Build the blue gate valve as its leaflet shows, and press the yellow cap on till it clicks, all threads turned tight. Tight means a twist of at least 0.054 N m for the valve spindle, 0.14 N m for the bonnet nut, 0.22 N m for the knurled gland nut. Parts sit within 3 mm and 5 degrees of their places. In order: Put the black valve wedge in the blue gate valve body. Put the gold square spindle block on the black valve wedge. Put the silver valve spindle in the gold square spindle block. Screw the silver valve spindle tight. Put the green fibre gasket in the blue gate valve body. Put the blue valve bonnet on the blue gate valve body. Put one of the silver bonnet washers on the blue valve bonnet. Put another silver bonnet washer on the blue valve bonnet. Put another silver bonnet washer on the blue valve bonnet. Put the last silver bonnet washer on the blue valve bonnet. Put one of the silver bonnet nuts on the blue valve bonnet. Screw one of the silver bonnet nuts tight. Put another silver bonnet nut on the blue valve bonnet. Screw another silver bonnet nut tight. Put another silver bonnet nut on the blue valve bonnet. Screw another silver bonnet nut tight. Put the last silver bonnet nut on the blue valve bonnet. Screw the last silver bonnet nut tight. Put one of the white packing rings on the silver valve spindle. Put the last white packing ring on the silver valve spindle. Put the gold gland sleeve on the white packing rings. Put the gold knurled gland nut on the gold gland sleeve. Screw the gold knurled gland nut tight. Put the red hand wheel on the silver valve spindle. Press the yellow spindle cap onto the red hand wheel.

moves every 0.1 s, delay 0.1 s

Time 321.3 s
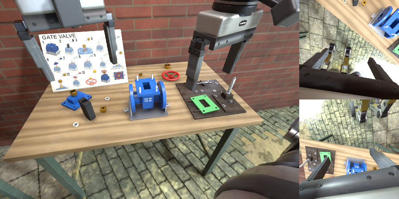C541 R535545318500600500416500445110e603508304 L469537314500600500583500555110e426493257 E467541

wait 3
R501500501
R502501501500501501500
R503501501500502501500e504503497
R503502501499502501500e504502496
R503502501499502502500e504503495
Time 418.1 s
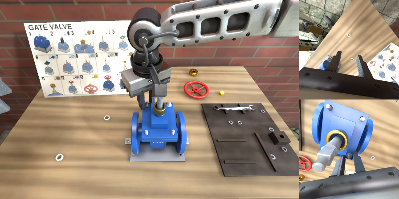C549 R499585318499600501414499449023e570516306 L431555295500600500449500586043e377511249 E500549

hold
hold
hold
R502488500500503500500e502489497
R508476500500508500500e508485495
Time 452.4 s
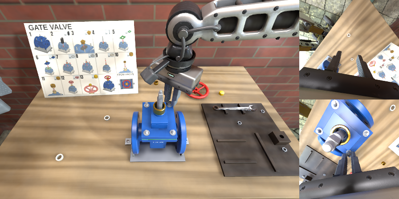C549 R517583319500600500426500568012e586515301 L431555295500600500449500586043e376511249 E500549

R501501497500556500500
R501500497500553500500e499491498
R500500498500533500500
R500500499500508499510
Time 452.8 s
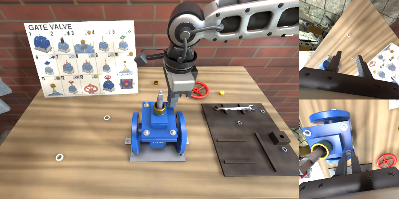C549 R517583318500600500490500599012e586513300 L431555295500600500449500586043e377511249 E500549

R500500501500479500508
R500500503500456500500
R500500503500446500500
R499500502500444500500
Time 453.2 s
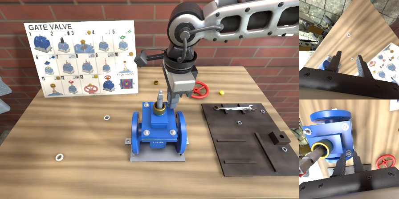C549 R518583318500600500477500597020e586513300 L431555295500600500449500586043e377511249 E500549

R498500502500443500500e500504501
R498500502500443500500
R497500502500444500500
R497500501500444500500
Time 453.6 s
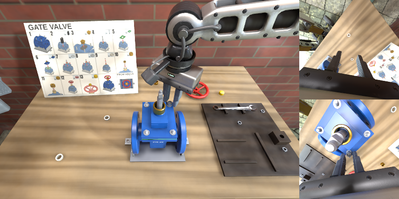C549 R517583319500600500418500557020e586516301 L431555295500600500449500586043e377511249 E500549

R497500500500443500500e499502501
R498500499500447500487
R499500499500467500500
R500500500500488500500
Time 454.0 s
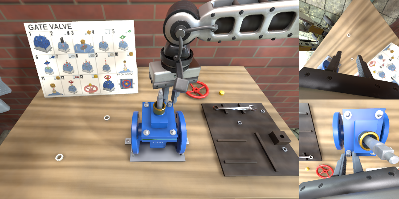C549 R516582319500600500405500469012e585517302 L431555295500600500449500586043e377511249 E500549

R500500500
R500500500500504500500
R501500500500523500500
R502500500500544500500
